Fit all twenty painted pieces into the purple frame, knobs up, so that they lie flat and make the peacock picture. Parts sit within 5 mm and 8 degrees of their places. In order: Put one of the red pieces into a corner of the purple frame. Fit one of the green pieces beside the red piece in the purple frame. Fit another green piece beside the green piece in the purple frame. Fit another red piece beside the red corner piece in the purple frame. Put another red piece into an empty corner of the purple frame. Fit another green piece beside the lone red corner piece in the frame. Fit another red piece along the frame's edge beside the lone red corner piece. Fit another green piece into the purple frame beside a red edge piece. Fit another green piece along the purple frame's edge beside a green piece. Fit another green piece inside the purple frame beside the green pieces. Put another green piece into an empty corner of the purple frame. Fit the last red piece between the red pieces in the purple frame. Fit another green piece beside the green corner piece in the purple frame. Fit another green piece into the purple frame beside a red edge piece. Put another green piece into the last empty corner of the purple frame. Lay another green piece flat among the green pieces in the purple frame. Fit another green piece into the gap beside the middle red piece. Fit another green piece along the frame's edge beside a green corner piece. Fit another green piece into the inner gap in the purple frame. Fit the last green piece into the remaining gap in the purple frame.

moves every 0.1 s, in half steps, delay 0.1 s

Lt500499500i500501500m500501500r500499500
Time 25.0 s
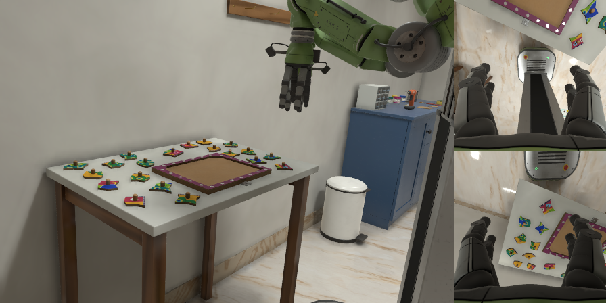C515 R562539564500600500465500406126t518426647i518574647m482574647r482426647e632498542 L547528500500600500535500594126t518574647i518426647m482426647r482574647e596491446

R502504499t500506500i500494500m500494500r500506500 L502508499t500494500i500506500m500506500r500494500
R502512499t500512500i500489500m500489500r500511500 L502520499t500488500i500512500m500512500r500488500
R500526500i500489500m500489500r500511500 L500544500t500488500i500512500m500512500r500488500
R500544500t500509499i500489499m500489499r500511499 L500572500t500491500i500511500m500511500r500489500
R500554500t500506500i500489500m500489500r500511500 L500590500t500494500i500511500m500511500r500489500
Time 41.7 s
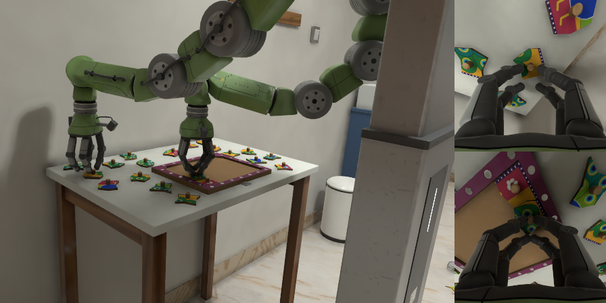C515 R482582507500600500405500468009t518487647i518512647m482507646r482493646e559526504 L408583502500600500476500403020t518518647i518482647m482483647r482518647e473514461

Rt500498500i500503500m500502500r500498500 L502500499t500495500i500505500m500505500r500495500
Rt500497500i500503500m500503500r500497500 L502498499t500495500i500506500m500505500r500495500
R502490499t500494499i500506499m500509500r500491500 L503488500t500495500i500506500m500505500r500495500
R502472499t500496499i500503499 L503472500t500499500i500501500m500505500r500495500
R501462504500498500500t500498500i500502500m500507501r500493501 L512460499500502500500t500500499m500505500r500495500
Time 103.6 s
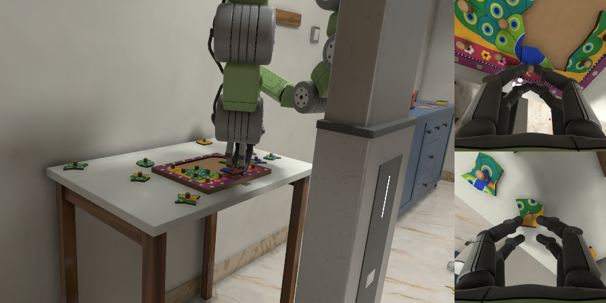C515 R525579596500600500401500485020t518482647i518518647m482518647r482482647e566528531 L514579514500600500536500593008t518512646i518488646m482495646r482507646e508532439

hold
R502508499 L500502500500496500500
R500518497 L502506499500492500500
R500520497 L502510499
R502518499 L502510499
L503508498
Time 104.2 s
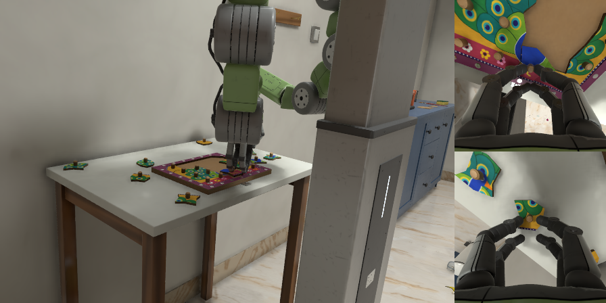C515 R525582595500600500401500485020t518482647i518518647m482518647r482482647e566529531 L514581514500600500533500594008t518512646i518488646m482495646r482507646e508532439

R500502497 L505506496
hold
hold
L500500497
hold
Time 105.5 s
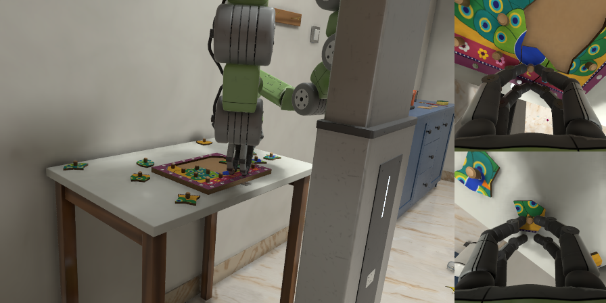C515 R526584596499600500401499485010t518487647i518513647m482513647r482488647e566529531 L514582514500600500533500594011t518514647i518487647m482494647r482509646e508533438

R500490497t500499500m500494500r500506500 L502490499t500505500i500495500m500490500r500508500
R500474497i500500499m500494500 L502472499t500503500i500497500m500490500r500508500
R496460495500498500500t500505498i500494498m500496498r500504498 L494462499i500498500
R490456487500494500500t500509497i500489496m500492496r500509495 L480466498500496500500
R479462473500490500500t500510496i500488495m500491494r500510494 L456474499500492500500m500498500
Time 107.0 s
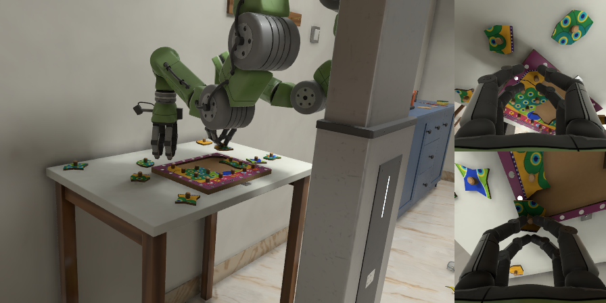C515 R497574563500600501417501444007t519489647i518512647m482507646r482495646e562527525 L456574516501600500506500600020t518518647i518482647m482482647r482518647e500528456

R438500421498470501500 L364498505502482503500
R438498421498472501500 L364498505500482503500
R438498424498472501500 L364498505500482503500
R440502427498472501500 L370502506501482504500
R448510434498476501500 L384512505501484504500
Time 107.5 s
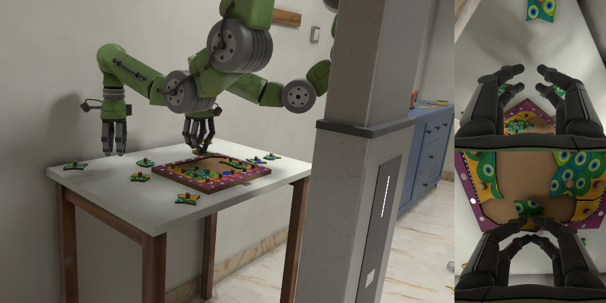C515 R480574542500600500435501424007t519489647i518512647m482507646r482495646e553526523 L419574517501600500489500599020t518518647i518482647m482482647r482518647e478522469

R462520448498482501500 L411518504501488502500
R476526466498488501500 L441520503501492502500
R488522481498492501500 L471516502501494504500
R498512494 L492508503
hold
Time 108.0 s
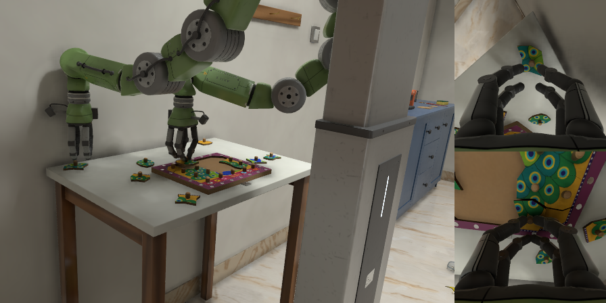C515 R470579530501600500447500415007t519489647i518512647m482507646r482495646e546526521 L398579518501600500479500598020t518518647i518482647m482482647r482518647e462514475

hold
R503498500
hold
hold
R504498502
L503496500
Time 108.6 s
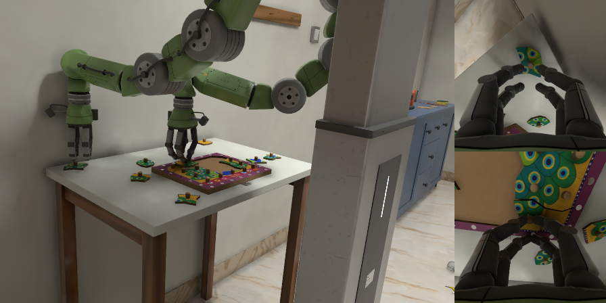C515 R470579530500600500448500415007t519489647i518512647m482507646r482495646e546526521 L398579518500600500478500598020t518518647i518482647m482482647r482518647e462514475

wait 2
L503498500
L503500500
R500500500 L503508500
R500504500 L503516500
R502508499 L503520500
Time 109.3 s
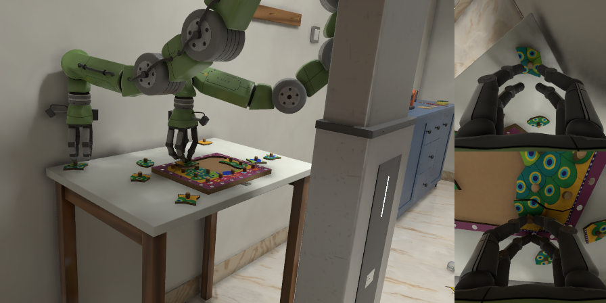C515 R470579530500600500448500415007t519489647i518512647m482507646r482495646e546526521 L398580518500600500478500598020t518518647i518482647m482482647r482518647e462514475

R502510499 L503518500
R500508497 L503510500
R499506496
hold
hold
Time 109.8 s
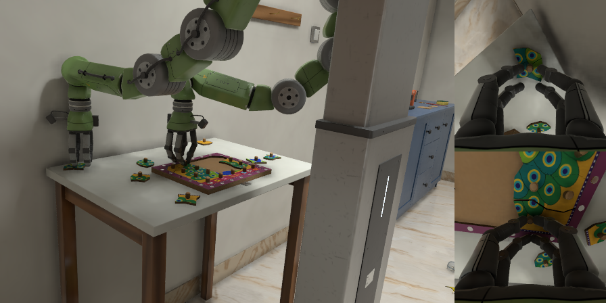C515 R470582530500600500447500415007t519488647i518512647m482507646r482495646e546527521 L398584519500600500478500598020t518518647i518482647m482482647r482518647e462515475

hold
hold
hold
L502496499
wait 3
Rt500504498i500494498m500496498r500504498 L503500498t500495500i500505500m500505500r500495500
Rt500499500i500499500m500499500r500501500
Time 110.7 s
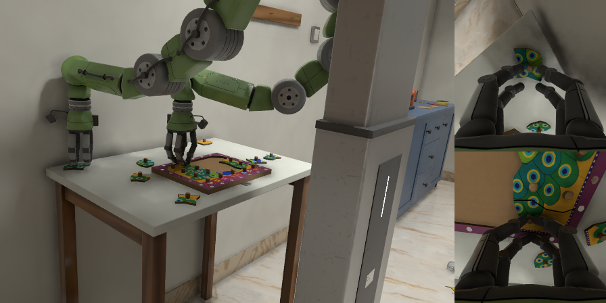C515 R470582530500600500448500415007t519488647i518511647m482507646r482495646e546527521 L398583518500600500478500598020t518518647i518482647m482482647r482518647e462515475

Ri500501500m500501500r500499500 Lt500495500i500505500m500505500r500495500
R503498500t500499500i500502500m500502500r500498500 L502498499t500495500i500505500m500505500r500495500
Rt500498500i500503500m500502500r500498500 Lt500495500i500505500m500505500r500495500
R503496500t500497500i500503500m500503500r500497500 L502496499t500500499i500501500m500505500r500495500
R502482499t500494499i500506499m500508500r500490500 L503482500t500501499m500505500r500495500
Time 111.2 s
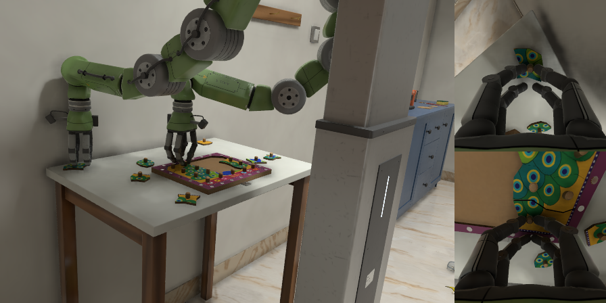C515 R470582530500600500448500415012t519486647i518513647m482509646r482493646e546527521 L398584518500600500478500598009t518512647i518487647m482489647r482511647e462515475

R501466502t500497499i500504499m500508500 L506466501m500505500r500495500
R501462512501494502500r500492500 L520456502500492500500t500495499i500506498m500503498r500497498
R505470526500486500500 L537456504500480500500t500491498i500511496m500507496r500493496
R507480551500472500500 L568466512500462500500t500491497i500512495m500509495r500492495
R509488572500458500500 L599480519499444498500i500512495m500508496
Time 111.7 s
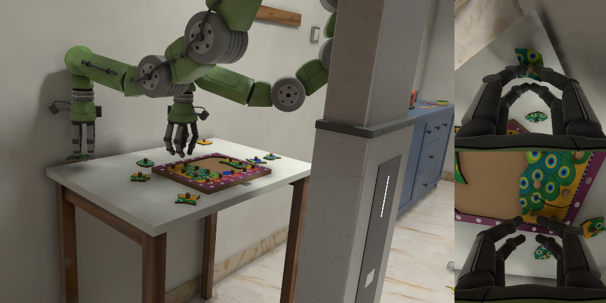C515 R470575532500600500452500412021t519482646i518518646m482517646r482483646e546525522 L402576519499600501472499596008t518512647i518488647m482493646r482506646e465516474

R512494593502448499500 L624494525499428498500
R514496606502440499500 L639498528499420498500
R514498608501438502500 L643500527500416497500
R514498611501436502500 L645500526500414497500
R517500609503436500500 L643500523500414497500
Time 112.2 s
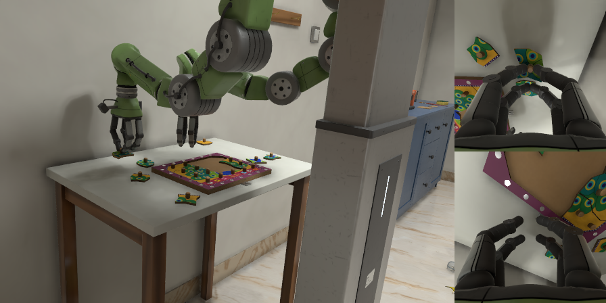C515 R473573557500600499498499400021t519482646i518518646m482517646r482482646e544521529 L433573525499600501420499560007t518511646i518488647m482494645r482506645e485526469

R517498609503436500500 L643502520500414497500
R517498609500438500500 L642502518500414497500
R518498610500438500500 L643502517498414497500
R521500611503436500500e483466556 L641502514498414497500
R520500609504436502500e483460556 L640502512500416497500
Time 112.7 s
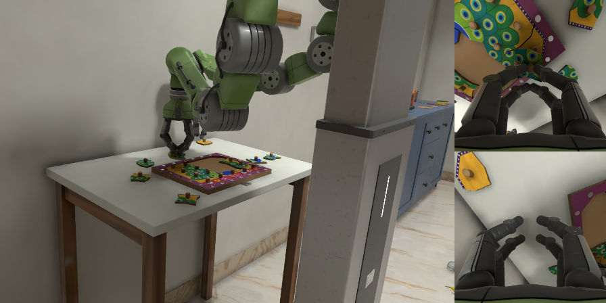C515 R477574586500600499553499415021t519482646i518518646m482517646r482482646e539516543 L470573530499600500401499486007t518511646i518488647m482494645r482506645e501532462

R520506599503444500500e483468556 L629508508502422499500e516512495
R516516584503452500500 L612516506500434497500
R511522560501464502500 L579526504500452497500
R507522535501478502500 L550530502500470497500
R503514513503490500500 L523520500500486497500
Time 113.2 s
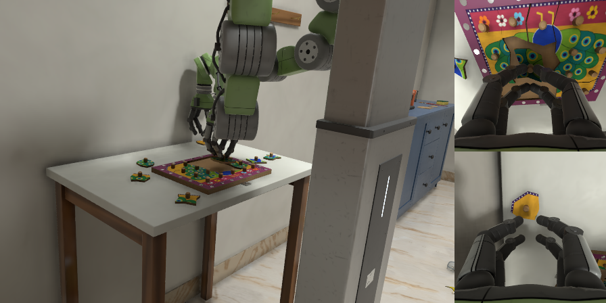C515 R481577611500600499586499449021t519482646i518518646m482517646r482482646e535508557 L501576533499600500429499430007t518511646i518488647m482494645r482506645e507536459

L508508497
hold
R500496497
hold
hold
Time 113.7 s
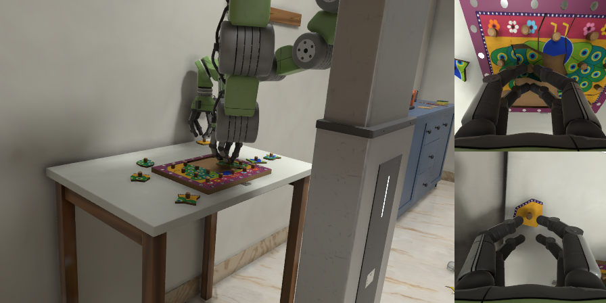C515 R482579613500600500588500453021t519482646i518518646m482517646r482482646e535508558 L504579533500600500433500425007t518511646i518488647m482494645r482506645e508536459

R499500498
R498498497 L499500498
hold
hold
hold
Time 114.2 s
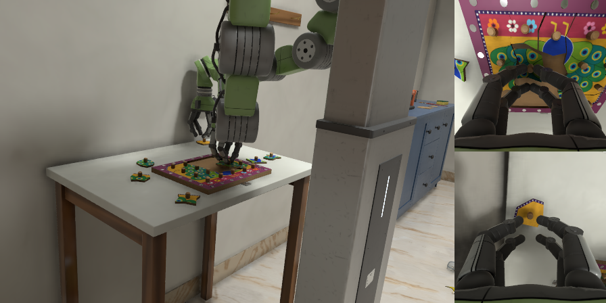C515 R481579613500600500588500453021t519482646i518518646m482517646r482482646e535508558 L503579533500600500433500425007t518511646i518488647m482494645r482506645e508536459

R500508497 L502502499503498500500
R500518497 L503506498506498498500t500495498i500509497m500506498r500495498
R500520497 L510510497t500498499i500503499m500502499r500498499
R500518497t500502500i500498500m500498500r500502500 L516512498t500501500i500499500m500499500r500501500
R502512499t500504500i500495500m500496500r500504500 L512508499t500501500i500499500m500499500r500501500
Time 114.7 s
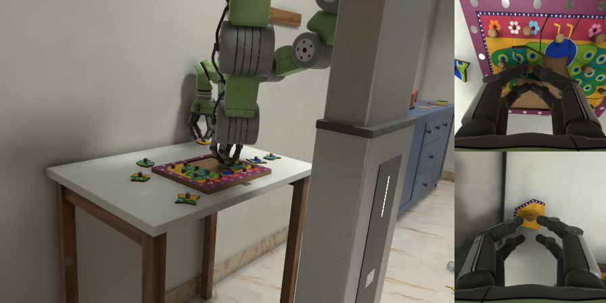C515 R481582613500600500588500453021t519482646i518518646m482517646r482482646e535509558 L505581533501600503434503425009t518512647i518488647m482494646r482507646e508537457

R502504499t500504500 L504502499t500502500i500498500m500498500r500502500
Rt500504500i500495500m500496500r500504500 Lt500502500i500498500m500498500r500502500
R500496497t500504500i500495500m500496500r500504500 L502498499t500506500i500495500m500492500r500508500
R500480497t500504500i500495500m500496500r500504500 L502482499t500505500m500491501r500509501
R502464496t500499500i500499500m500496500r500504500 L499466498500498500500t500503500
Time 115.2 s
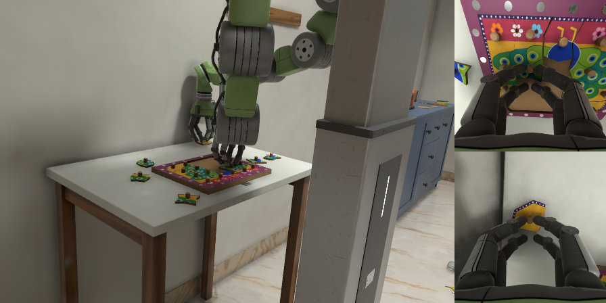C515 R481583613500600500588500453010t519487647i518513647m482512646r482488646e535509558 L506581533501600503434503425017t518517647i518484647m482489646r482511646e508537457

R503456485t500499500i500500499m500496500r500504500 L486462498500494500500
R506456469500498500500m500496500r500504500 L470470498500486500500i500500499m500498500r500502500
R512468444m500496501r500504501 L440480499500472500500
R519482421499496498500m500496500r500504500 L413488500497458500500m500499500r500501500
R525494399499494498500t500505498i500494498m500496498r500504498 L390494500497446500500
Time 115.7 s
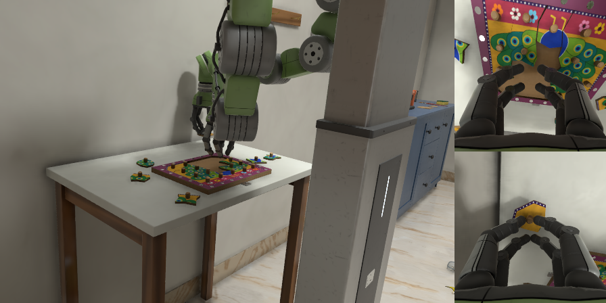C515 R483574605500600501589501454011t519486647i518513646m482507647r482493647e538510552 L497574533501600503446503416021t518518647i518482646m482483647r482517646e507536459

R526498385499494498500t500509497i500489496m500491495r500509495 L376498501498440501500
R527500379499494498500i500489496m500491495r500509495 L372498499498438501500
R529500378499494498500 L372498499498436501500
R529502378499494498500 L372498499498436501500
R528504381497494500500 L378500500498438501500
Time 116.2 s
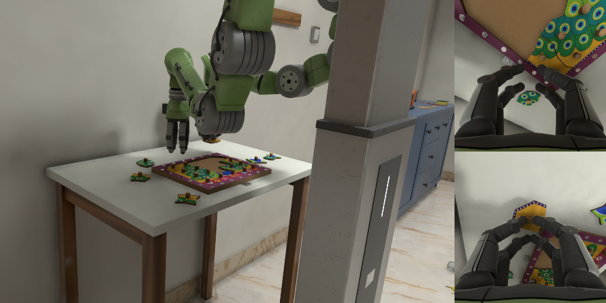C515 R490573575500600501591501459008t519488646i518512646m482506646r482494646e552517533 L463574534501600501500501400021t518518647i518482646m482483647r482518646e498534467

R527510392497494500500 L389508501500444503500
R524516407 L404518501500450503500
R516526434499496498500 L432524500500464503500
R511530459 L460522501500478503500
R507520479 L484514500
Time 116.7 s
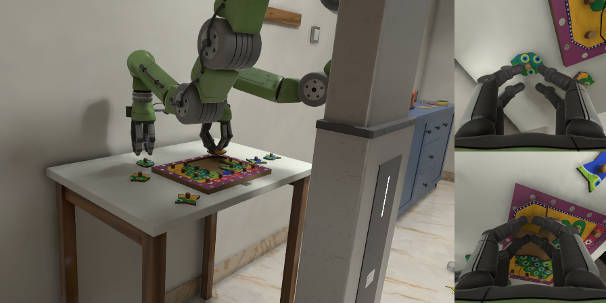C515 R496577551500600501593500463008t519488646i518512646m482506646r482494646e566520521 L439578534501600500542500409021t518518647i518482646m482483647r482518646e485530474

R504508492
R502500499498500501500
hold
hold
hold
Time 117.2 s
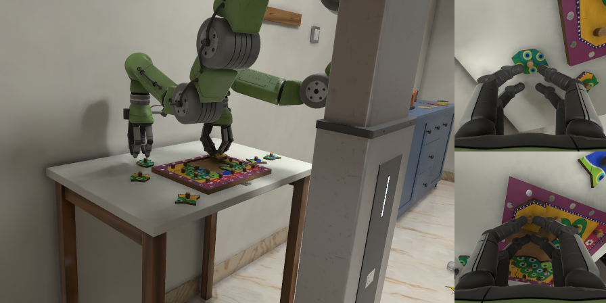C515 R496579550500600500593500463008t519488646i518512646m482506646r482494646e567522521 L437579534500600500544500410021t518518647i518482646m482483647r482518646e484530474

hold
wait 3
R503500498502496503500 L503508500
R503500498502492506500 L503518500
R503500498502492506500 L502522499
L502520499
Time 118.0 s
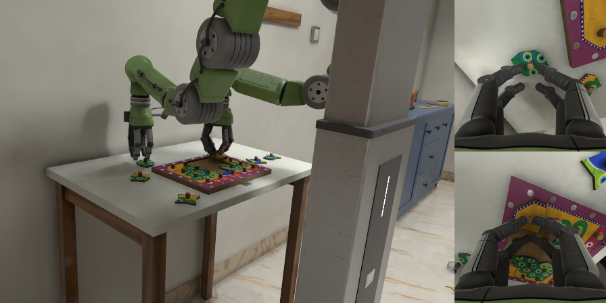C515 R496579550497600501594503466008t519488646i518512646m482506646r482494646e569522520 L438581534500600500544500410021t518518647i518482646m482483647r482518646e485530474

R502502499
R502504499
R502508499
R502510499
R503508500
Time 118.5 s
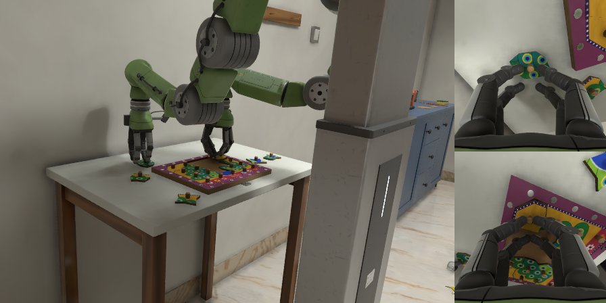C515 R496581550497600501594503467008t519488646i518512646m482506646r482494646e570522520 L438584534500600500544500410021t518518647i518482646m482483647r482518646e485531474

R504506502
hold
R503500500
hold
hold
Rt500505498i500492497m500494497r500506497 L500500497t500497500i500502500m500503500r500498500
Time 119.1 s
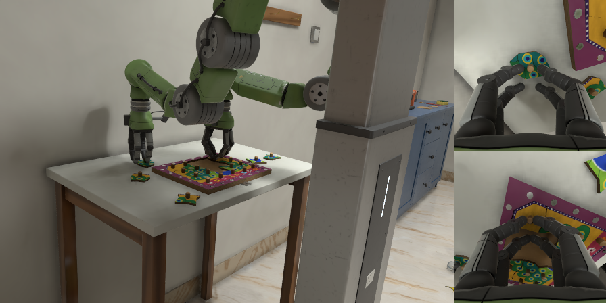C515 R497582550497600501594504467008t519488646i518512646m482506646r482494646e570523520 L438584534500600500544500410021t518518647i518482646m482483647r482518646e485531474

R502498499t500502499i500497499m500498499r500502499 L500502497t500495500i500504500m500505500r500496500
Rt500499500i500501500m500501500r500499500 Lt500495500i500504500
Rt500499500m500501500r500499500 Lt500495500i500504500m500505500r500495500
Rt500498500i500502500m500502500r500498500 Lt500495500i500505500m500505500r500495500
R502496499t500498500i500502500m500502500r500498500 L502496499t500495500m500505500
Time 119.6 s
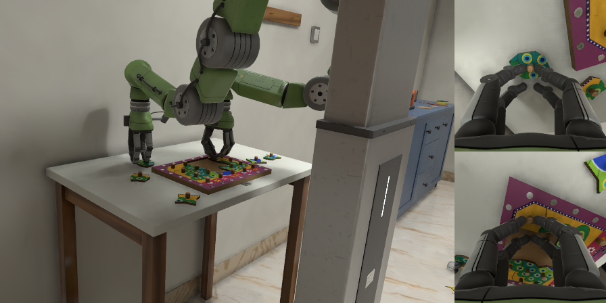C515 R497582550497600501594504467011t519487647i518513646m482507646r482492646e570523519 L437584534500600500544500410011t518513647i518486646m482488647r482513646e485531474

R502480499t500494500i500506500m500507500r500493500 L502482499t500500499i500499500m500505500r500495500
R500466500500498500500t500496500i500505500m500509500r500491500 L501466502i500500499m500505500r500495500
R501464504500496500500t500498500i500503500m500508500 L505456506500508500500t500501499m500505500r500495500
R503470513502490499500 L511458514500522500500t500499500i500502500m500501500r500499500
R505480529502480499500 L519468531500542500500t500495499i500507498m500505497r500495497
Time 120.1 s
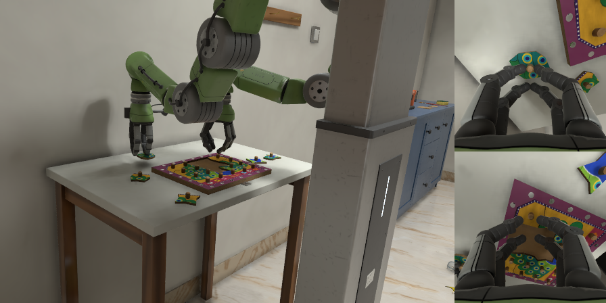C515 R497576551497600501595504469021t519482647i518518646m482516646r482484646e570521520 L438577535500600500540500408011t518512646i518486646m482494647r482508647e484530475

R508488542500472497500r500499500 L529482546500560500500t500492497i500511496m500510494r500491495
R508496555500466497500m500501500 L539492559500576500500
R510500561502462499500 L544498565500586500500t500493497i500511496m500509496r500491496
R511498565502458499500 L549500568500592500500
R511498565500458497500 L553500568500592500500
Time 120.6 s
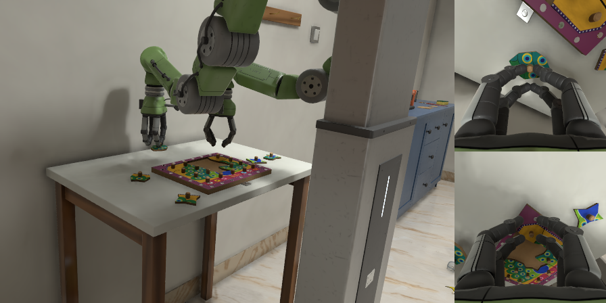C515 R499574565498600501600502498020t519482647i518518646m482518646r482483646e566518523 L447574550500600500476500403008t518511646i518487646m482495646r482507646e485526483

R510498564500458497500 L555498566501592502500
R510498564502460499500 L554498565503590500500
R507498558502464499500 L549498556502582499500
R507500551502468499500 L544498547502570499500
R504500535502476499500 L533498532502550499500
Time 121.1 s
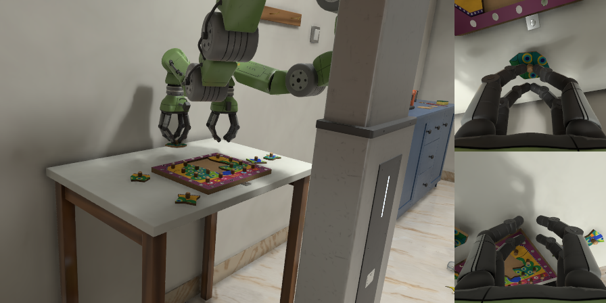C515 R501574582500600500594500534020t519482647i518518646m482518646r482483646e560515530 L461574567500600500414500450008t518511646i518487646m482495646r482506646e488519494

R505498519500486500500 L519498518500530500500
R502496506500494500500 L509498505501514502500
hold
L500498497502500499500
L500498497
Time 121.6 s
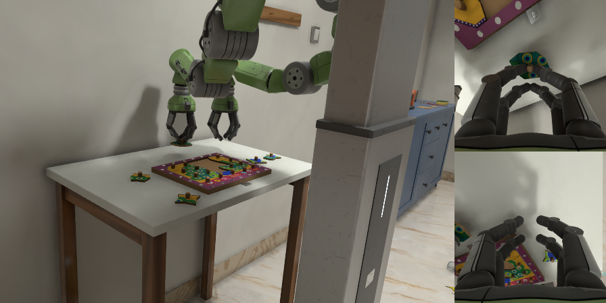C515 R502574586500600500590500543020t519482647i518518646m482518646r482483646e558514533 L464574571499600500405500468008t518511646i518487646m482495646r482506646e490517498

hold
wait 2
L499498496
hold
hold
L500498497
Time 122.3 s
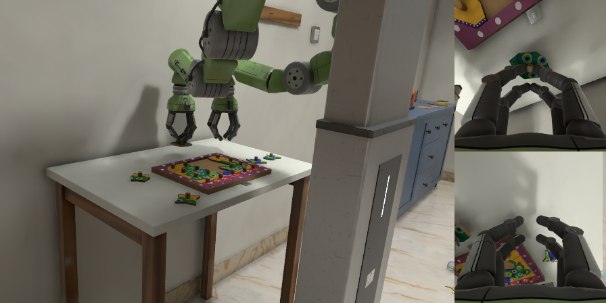C515 R502574586500600500591500543020t519482647i518518646m482518646r482483646e558514533 L464574570500600500405500468008t518511646i518487646m482495646r482506646e490517497

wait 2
B496500500
B486500500
B471500500
B457500500
B446500500
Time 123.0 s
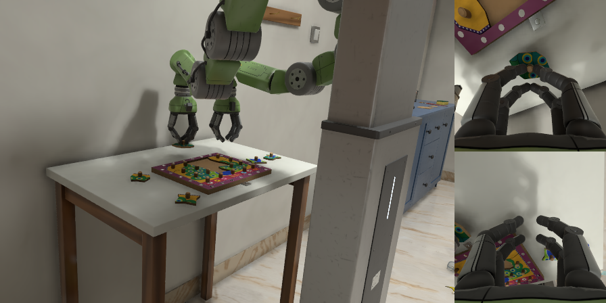C515 R505575583501600499591500543020t519482647i518518646m482518646r482483646e562514529 L468575568501600500405501468008t518511646i518487646m482495646r482506646e494517493

B441500500
B442500500
B449500500
B460500500
R492504506 B473500500
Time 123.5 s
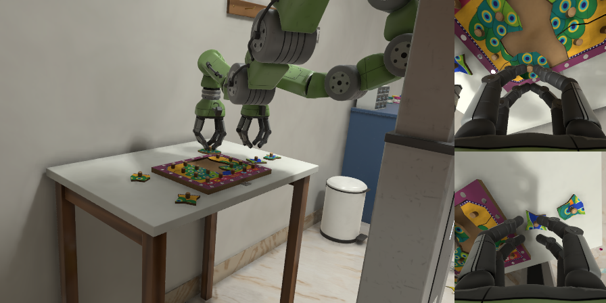C515 R529573562500600500591500542020t519482647i518518646m482518646r482483646e584514510 L492573546500600501405500468008t518511646i518487646m482495646r482506646e516517474

B488500500
hold
hold
hold
hold
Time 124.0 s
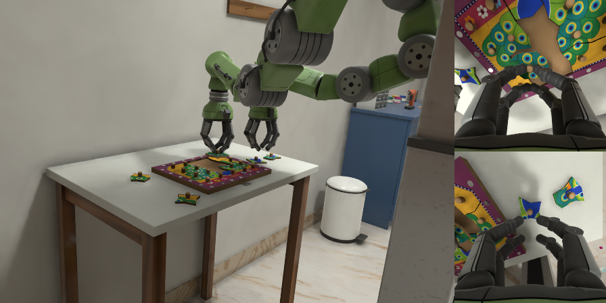C515 R533574558500600500591500542020t519482647i518518646m482518646r482483646e589514505 L496574543500600500405500468008t518511646i518487646m482495646r482506646e521517470

hold
hold
hold
hold
hold
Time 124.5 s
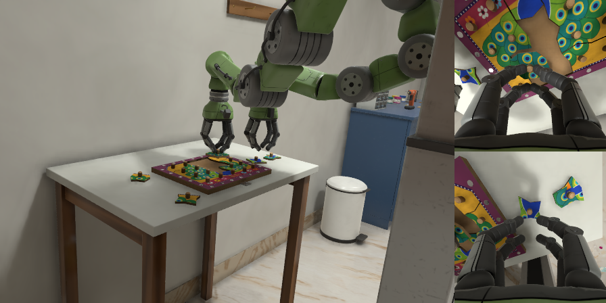C515 R533574558500600500591500542020t519482647i518518646m482518646r482483646e589514505 L496574542500600500405500468008t518511646i518487646m482495646r482506646e521517469

R499506498 L499506498
R500514497 L500512497
R502520496 L502522496
R502522496 L502526499
R500514497 L500518500
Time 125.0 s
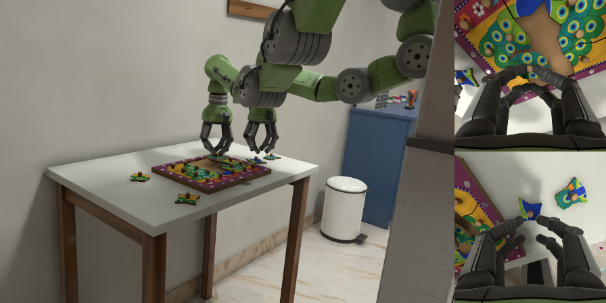C515 R533577558500600500590500543020t519482647i518518646m482518646r482483646e589515505 L496577542500600500405500468008t518511646i518487646m482495646r482506646e521517469

hold
hold
hold
hold
hold
hold
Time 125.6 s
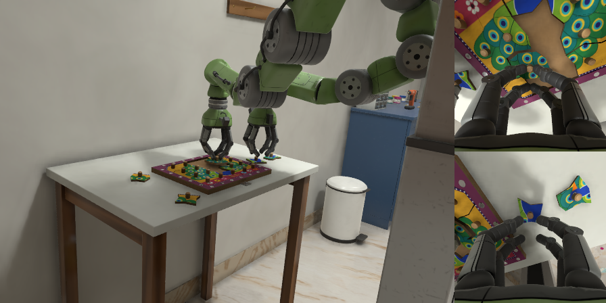C515 R533579558500600500591500542020t519482647i518518646m482518646r482483646e589516505 L496579543500600500405500468008t518511646i518487646m482495646r482506646e521518470

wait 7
R500508497 L499502496500498497500
R500518497 L499506496501494494500t500495498i500508497m500507497r500494497
R502522499 L506510498t500498499i500503499m500502499r500498499
R502520499t500503500i500498500m500498500r500502500 L513512500t500501500i500499500m500499500r500501500
R502512499t500505500i500496500m500496500r500504500 L512508499t500501500r500501500
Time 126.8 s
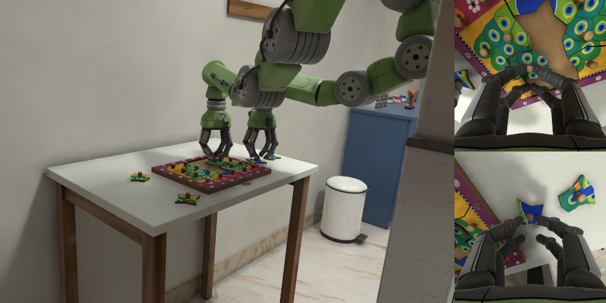C515 R533582558500600500591500542020t519482647i518518646m482518646r482483646e589517505 L496581543503600500406503465008t518511646i518487646m482495646r482507646e521517470

R500504497t500505500i500496500 L506502498t500502500i500498500m500498500r500502500
Rt500505500i500496500m500496500r500504500 Lt500502500i500497500m500498500r500502500
R500496497t500505500i500496500m500496500r500504500 L500496497t500506500i500494500m500493500r500507500
R500482497t500505500i500496500m500496500r500504500 L500482497t500506500i500496500m500490500r500508500
R500464497t500500499i500501500m500496501r500504501 L499466496t500503500i500498500r500507500
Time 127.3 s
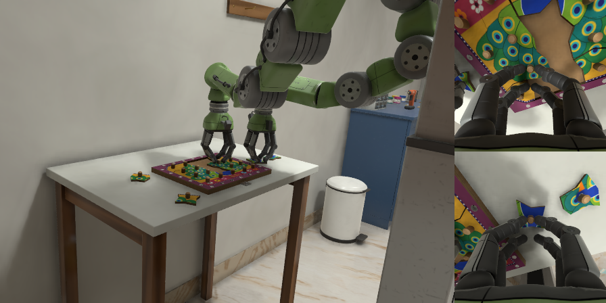C515 R533584558500600500591500543010t519488647i518514647m482513646r482487646e589518505 L498582543503600500406503466015t518515647i518484647m482491646r482510646e521518469

R494456492500510500500t500499499i500500499m500496500r500504500 L499462488r500505501
R488456484500524500500i500500499m500495500r500505500 L494466477
R475468471500544500500m500494500r500506500 L490476455
R463482460500564500500t500502499i500497499m500497499r500502499 L484486434
R452492452500582500500t500506498i500491497m500493496r500507496 L481496418500502500500
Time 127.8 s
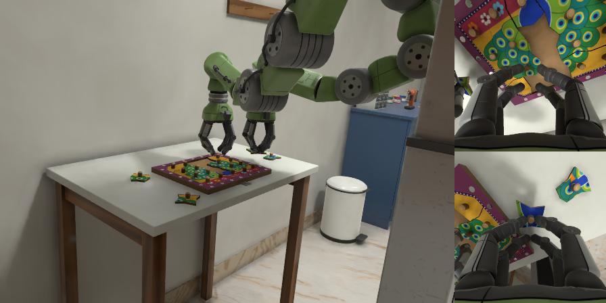C515 R530574555500600500597500526011t519488646i518515646m482507647r482493647e589516504 L496574538502600501406503466021t518518647i518481647m482483646r482518647e522520465

R445496449500594500500t500508497i500488496m500491495r500509495 L478498408498502501500
R443498451500598500500 L476500405
R444498452500600500500i500490497 L477500403
R447500455500600500500i500491497 L477500403498502501500
R448500457498600501500 L477500403
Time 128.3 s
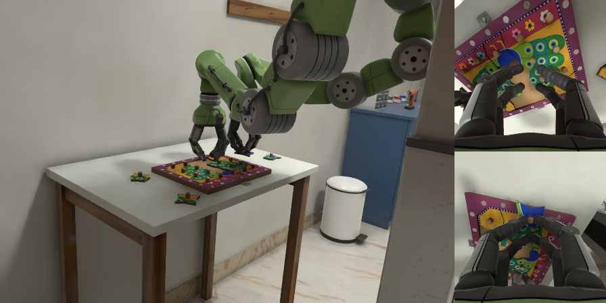C515 R516573542501600500584500445008t519489646i518513646m482506646r482494646e582519503 L491573515502600501406502466021t518518646i518481647m482483646r482518647e524529447

R452498459500598503500 L477502403
R455498462501598502500 L477502403
R457498462500600500500 L477500403497502502500
R460500463498598501500 L477502406
R466506466500588503500 L479512415
